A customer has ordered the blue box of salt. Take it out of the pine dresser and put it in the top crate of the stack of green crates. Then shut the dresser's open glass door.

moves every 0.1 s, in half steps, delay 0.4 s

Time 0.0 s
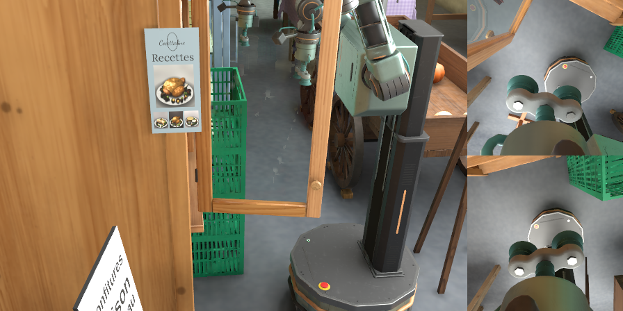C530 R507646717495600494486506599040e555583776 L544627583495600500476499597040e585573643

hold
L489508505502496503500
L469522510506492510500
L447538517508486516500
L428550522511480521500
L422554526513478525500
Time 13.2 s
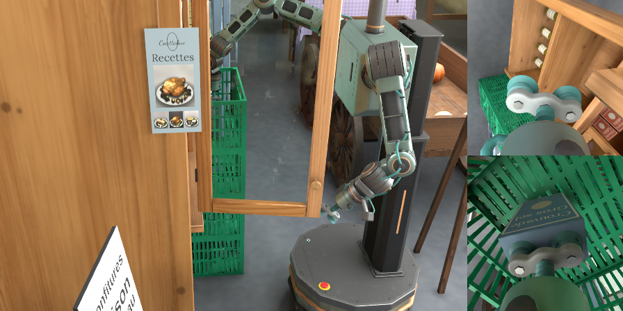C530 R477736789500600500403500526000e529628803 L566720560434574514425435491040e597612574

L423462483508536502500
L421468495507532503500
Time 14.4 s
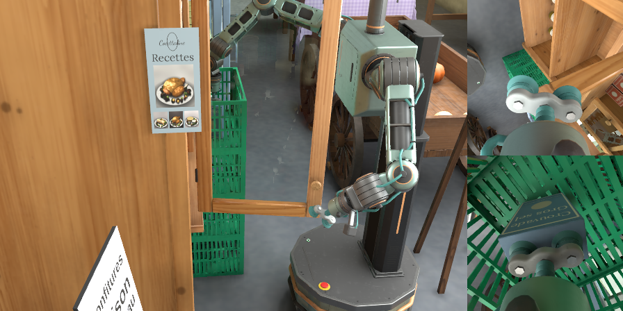C530 R477737789500600500403500526000e529629803 L556708542446572543424436512040e603620569

hold
hold
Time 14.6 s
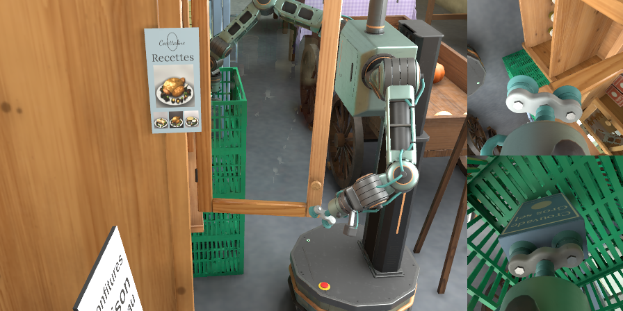C530 R477737789500600500403500526000e529629803 L556708542446572543424436512040e603620569

hold
R503486501
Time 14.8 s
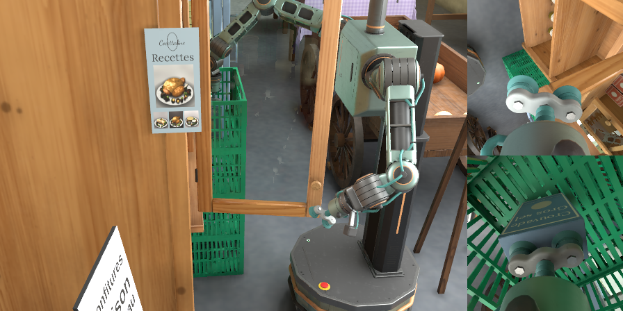C530 R477737789500600500403500526040e529629802 L556708542446572543424436512040e603620569

R501460502501500502500
R501432502500500504500 L501500513
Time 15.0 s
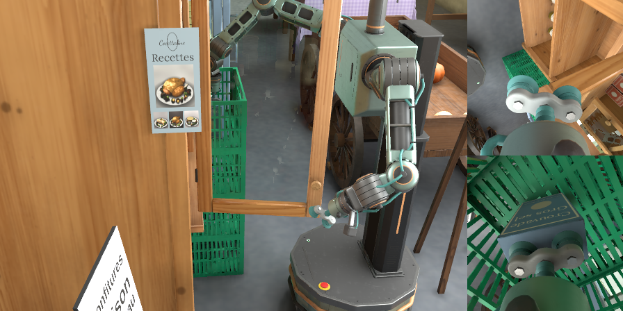C530 R477737789500600500403500526040e529629803 L556708542446572543424436512040e603620569

R503410498502500506500 L505502535501502502500
R506398498502500511500 L507502560502502503500
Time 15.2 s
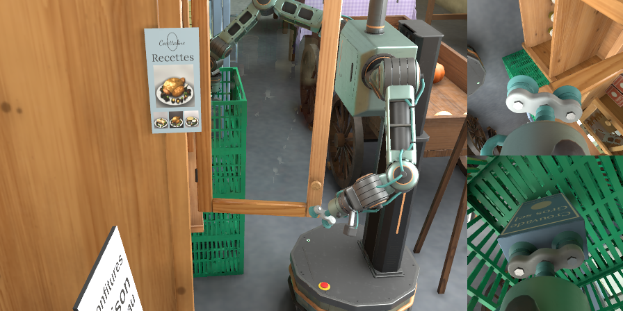C530 R477737789500600500403500526040e529629803 L556708542446572543424436512040e603620569

R509392499503500519500 L507504581503502505500e476466522
R513398501503500527500 L501504599507504507500
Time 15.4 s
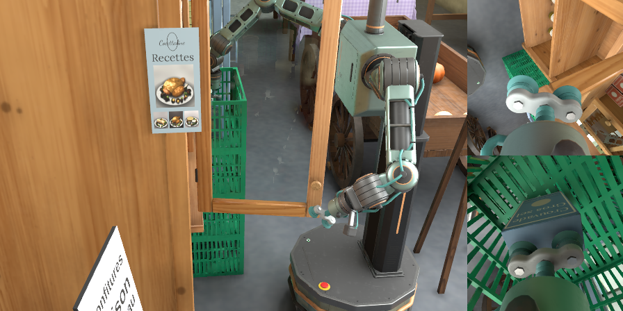C530 R477732789499600500403499526040e530626803 L556708542446572543424436512040e603620569

R513410501503500531500 L493506609508504509500
R512430500504500528500 L485506611508504509500
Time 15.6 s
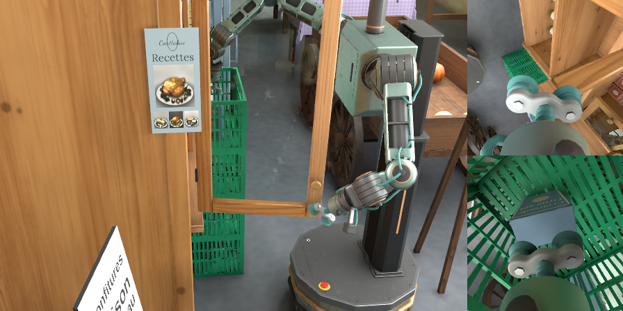C530 R477722789496600501404496526040e533620804 L557708547446572544424436512040e601618570

R509450499503500524500 L477506609507504507500
R504470500502500515500 L469506607507504507500
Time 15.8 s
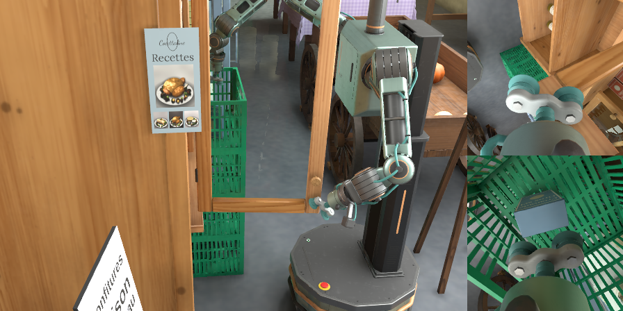C530 R478710789488599502404488526040e539612807 L557709556444570545426434511040e599614572

L462504607507504507500
R500498500 L455504604507504507500
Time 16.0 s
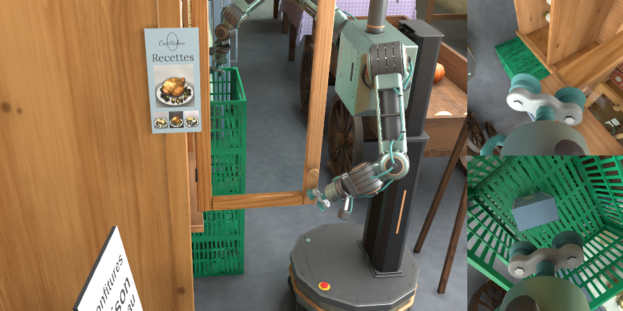C530 R479703789479598502406479526040e546605811 L557709565443567547428432510040e596612574

L447504600505504508500
L441504597504502507500
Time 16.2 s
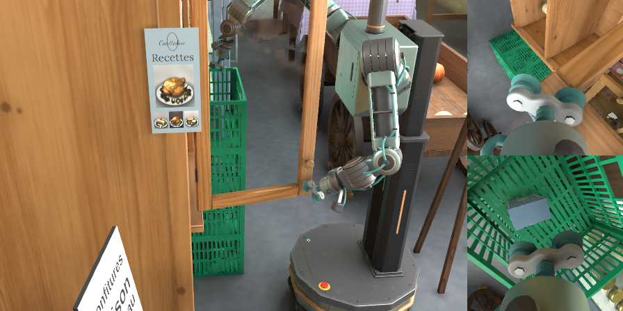C530 R481697789469595504408469525040e550601814 L554710579442564550430429509040e592610577

L436502593506502506500
L430502587506502506500
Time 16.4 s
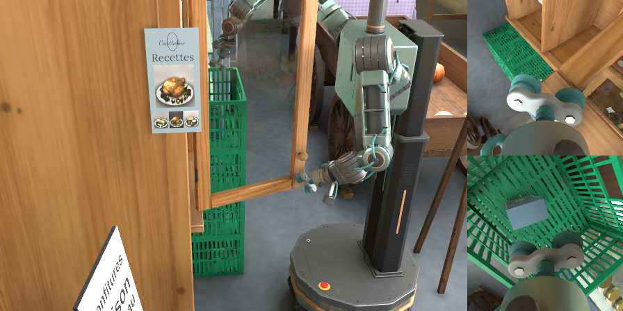C530 R481696789468594504409468525040e552600814 L551711588441561552432427508040e588609579

L424500582503502505500
L419498578502500503500
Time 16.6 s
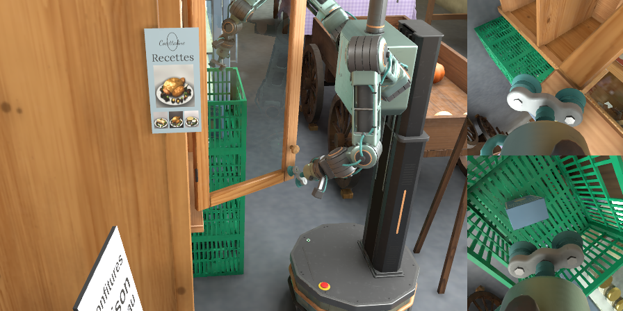C530 R481696789468595504409468525040e552600814 L544711601439558554435425508040e584610581

L411498573502500503500
L406498564502500503500
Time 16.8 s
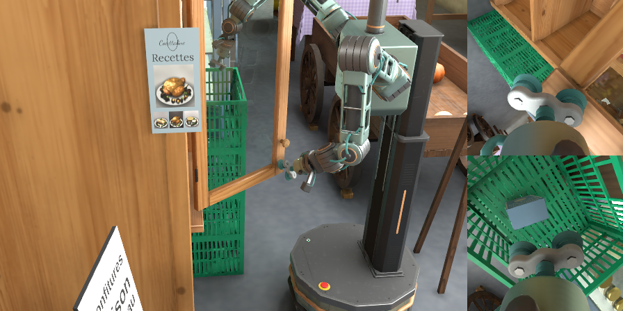C530 R481696789468595504409468525040e552600814 L537712611439556556436423506040e580610583

L401496553502500503500
L397496547502498503500
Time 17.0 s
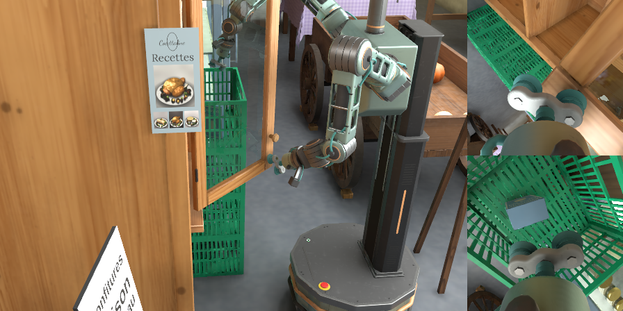C530 R481696789468595504409468525040e552600814 L529712619438554557437422506040e575612586

L394496539
L392496528
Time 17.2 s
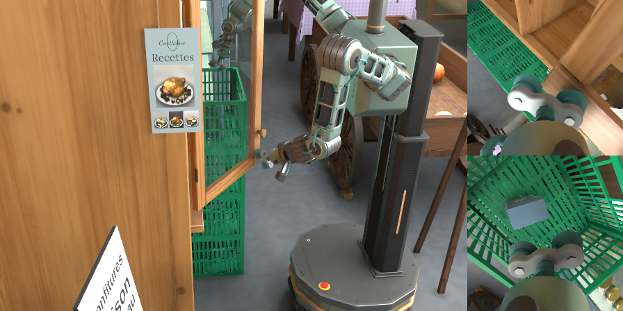C530 R481696789468595504409468525040e552600814 L519712627438553558438422505040e569612590

L390494520
L398494515501498502500
